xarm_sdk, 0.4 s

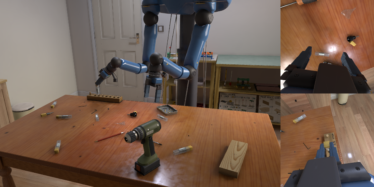R 496 -396 888, 24 -66 -71, -94 -34 0, 17. L 549 141 899, 16 -5 -99, -29 -96 0, 94. Base. Camera 1563 930 1367, -72 -62 -32, -64 76 -3
right.set_servo_cartesian([495.9, -396.4, 888.0, -179.7, -44.8, -70.2])
right.set_gripper_position(150)
left.set_servo_cartesian([549.0, 140.9, 899.1, -179.8, -9.6, -16.9])
left.set_gripper_position(850)
base.move(0.0, 0.0, 0.0)

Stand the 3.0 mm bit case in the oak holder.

right.set_servo_cartesian([493.9, -391.8, 874.1, -179.8, -44.8, -69.6])
right.set_gripper_position(112)
left.set_servo_cartesian([548.9, 140.9, 899.1, -179.8, -9.6, -16.9])
base.move(0.3, 0.0, 0.0)
